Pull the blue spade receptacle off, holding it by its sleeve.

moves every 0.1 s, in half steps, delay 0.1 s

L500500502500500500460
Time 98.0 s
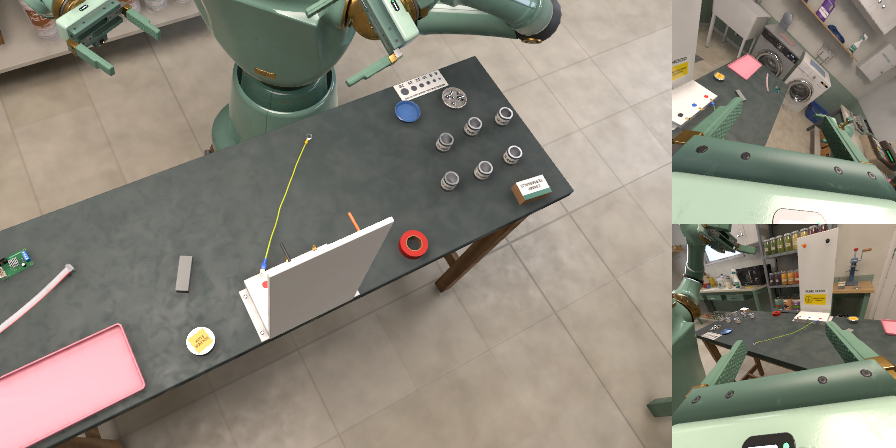C566 R435702419582506443443489418110e372751497 L519662393416529454445461574110e623684439

L497508494502498498460
R500498502 L494522485505494491460
R500498502 L488542469508488485460
L484558458510484482470
L478572447511482480500
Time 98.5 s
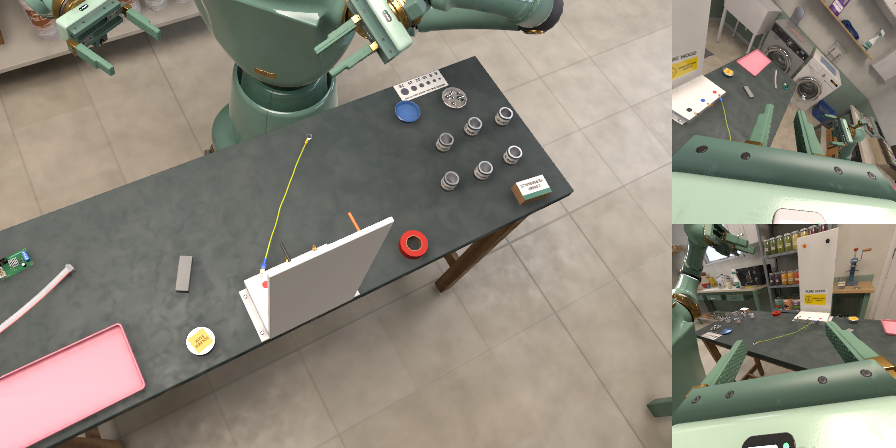C566 R435702419582507443443489418110e372751497 L517668388422537450438462569026e622680440

L475578441511482478500
L473584437513482478500
L473584437513482480500
L473584435511482480500
L473584435511482478500e411430454
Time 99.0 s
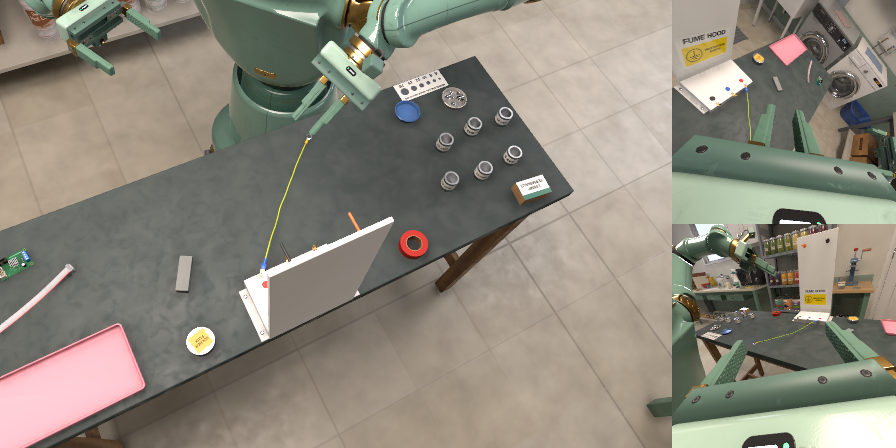C566 R435702419582507443443489418110e372751497 L509690372439557445422468554026e609659438

L475582437511482478500e416458433
L475582437511482478500e423486416
L477584437511480478500e428506407
L475584437511480478500e428522407
L477582437511482480500e430536409
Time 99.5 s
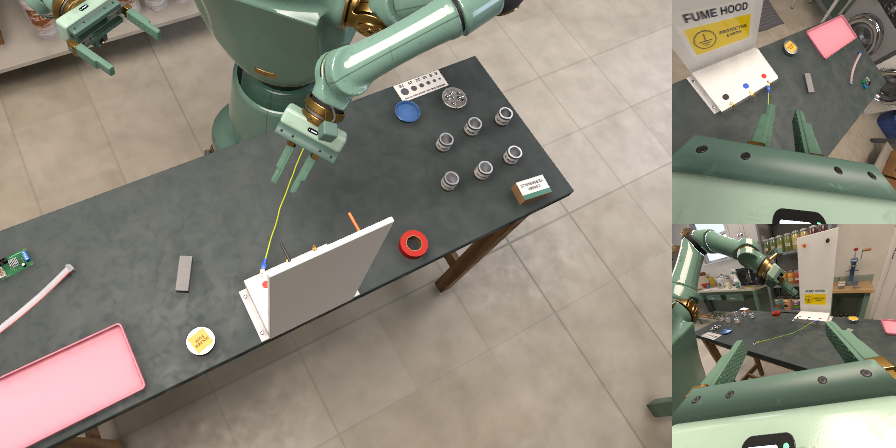C566 R435702419582507443443489418110e372751497 L502712356461573444409480538026e588650420

L479584438511482480500e433546413
L484578444509482480500e438552422
L487570451509482479500e449570424
L492558461509484480500e464578434
L498546472508486485500e474576447
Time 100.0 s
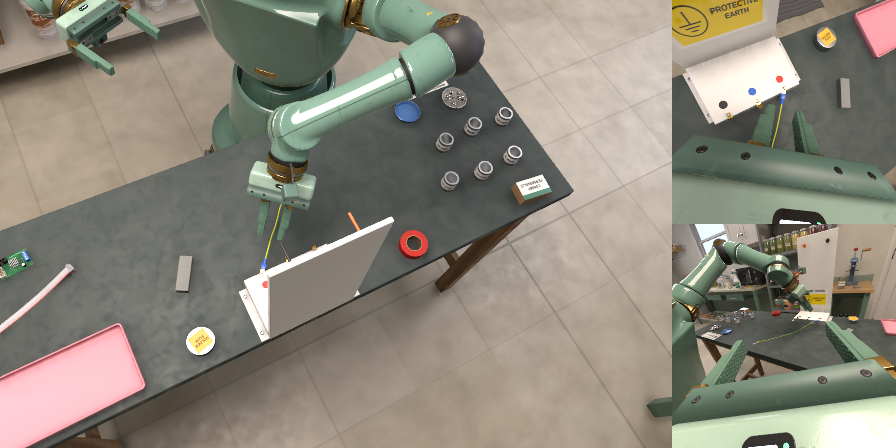C566 R435703419582507443443489418110e372751497 L496734341486585448402496521026e569667395

L499532482505490491500e489560465
L500520488e493540479
L501512492e501522490
L499506496
hold
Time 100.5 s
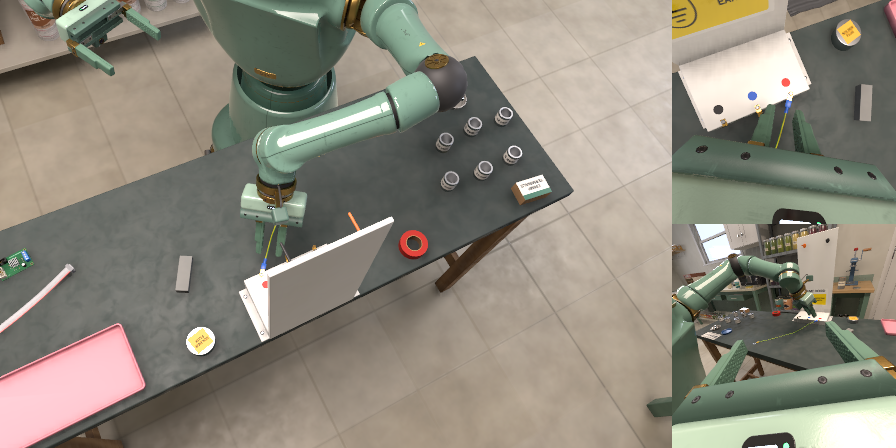C566 R435702419582507443443489418110e372751497 L496739337492586450401500516026e568676390

hold
L500500500
hold
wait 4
L502496502
hold
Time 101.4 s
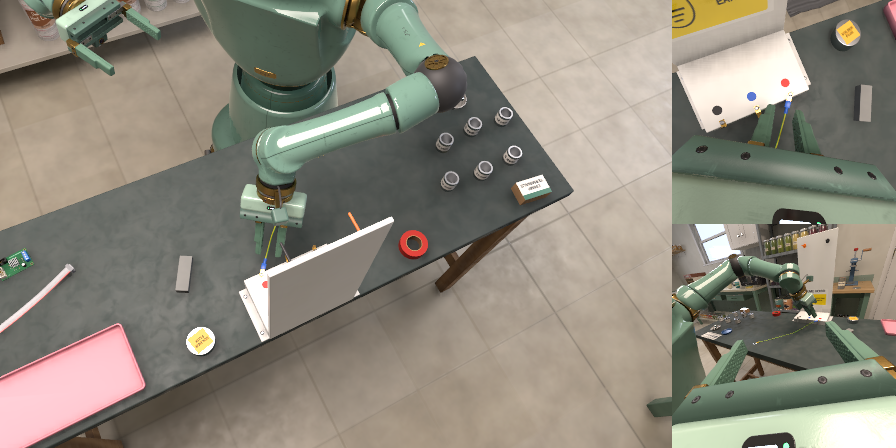C566 R435702419582506443443489418110e372751497 L496739337491586450401500516026e568676390

L500498502
hold
L500500502500500500486
L498506500500502500500
L496516499500506500500
L493526495500508498500
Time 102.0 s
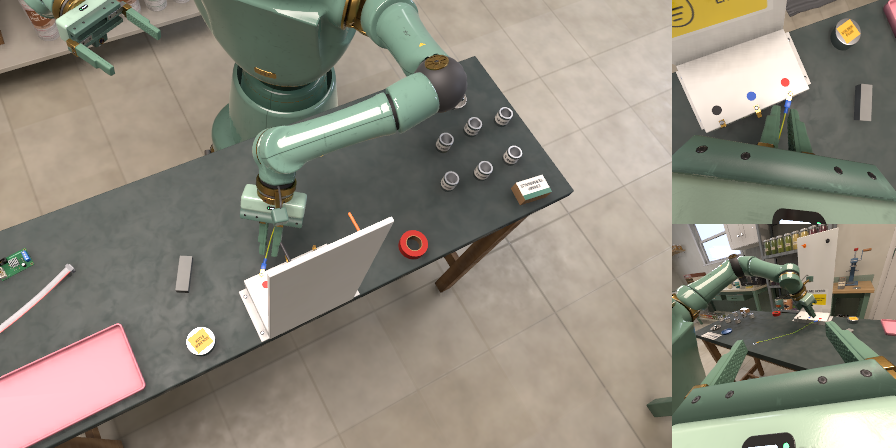C566 R435702419582507443443489418110e372751497 L496740337491586450402500517012e568676390

L493530491500508498500
L494528489
L497522490e501524492
L499514494
L499506496
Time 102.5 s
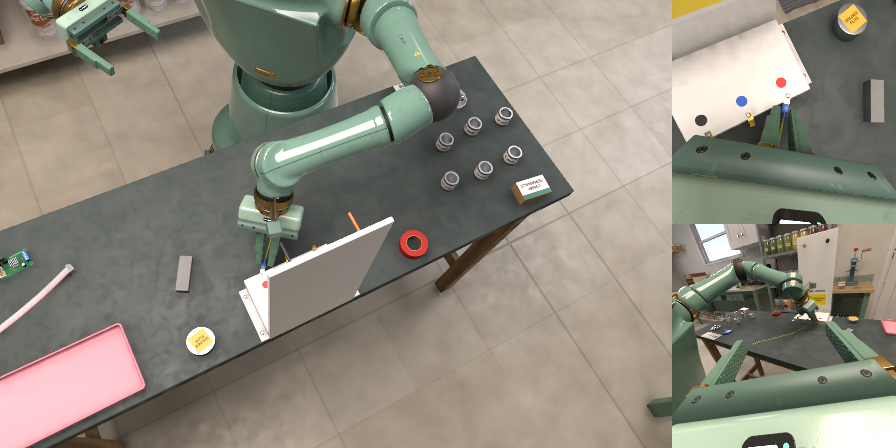C566 R435703419582507443443489418110e372751497 L494747335489586451402500522012e566681388

L500502498
hold
hold
hold
L500498500500500500488
hold
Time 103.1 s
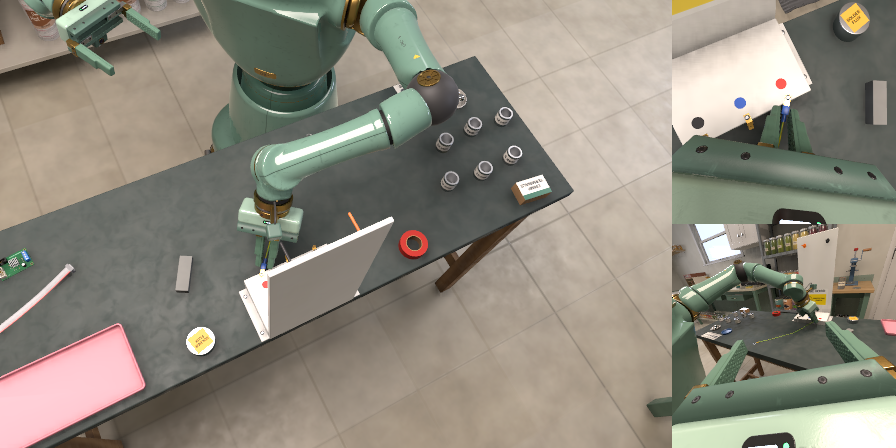C566 R435702419582507443443489418110e372751497 L494748334489586450402500522012e566682387

hold
hold
hold
L501498504500496502500e504510497
L499496508498488502500e501520494
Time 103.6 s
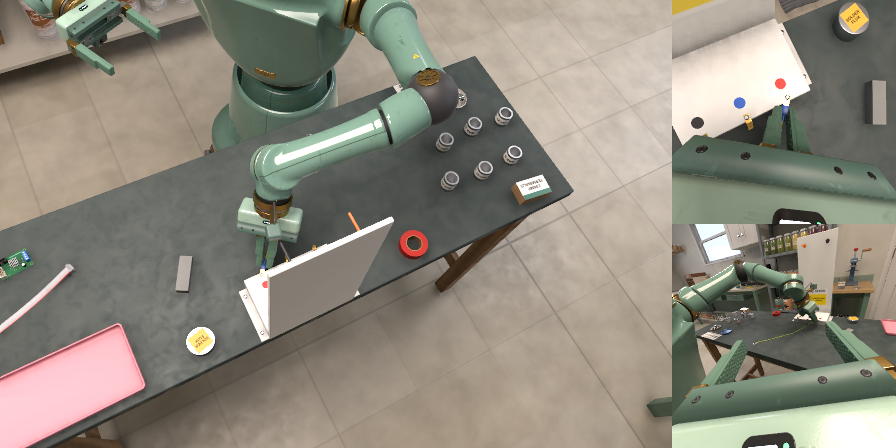C566 R435702419582506443443489418110e372751497 L494748334489586451402500521008e566683387

L501496510500496500500e512522496
L506496511502518500500e529518502
L506496511502514500500
L502496512500488500500
L500496512502488498500
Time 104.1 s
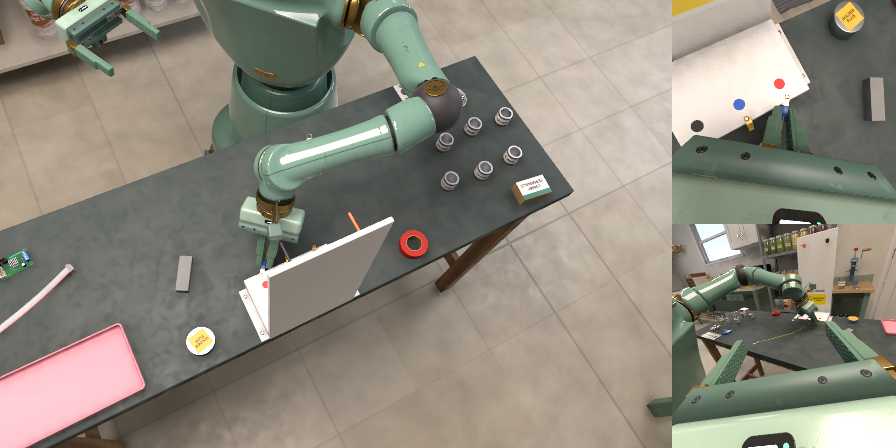C566 R435703419582507443443489418110e372751497 L494748334487586450403500524008e568686386

L506496511504512497500
L506496511502512500500
L502496512502488500500
L502496512502486498500
L506496511502510500500
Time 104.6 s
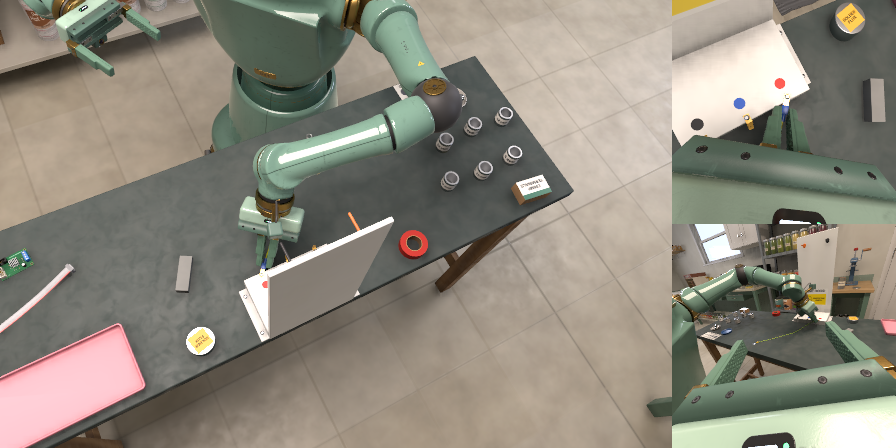C566 R435703419582507443443489418110e372751497 L494748335490586449402500519008e567686386

L506496511502512500500
L502496514502488500500
L502496514502486498500
L506496511504512499500e516508502
L506496513504514499500
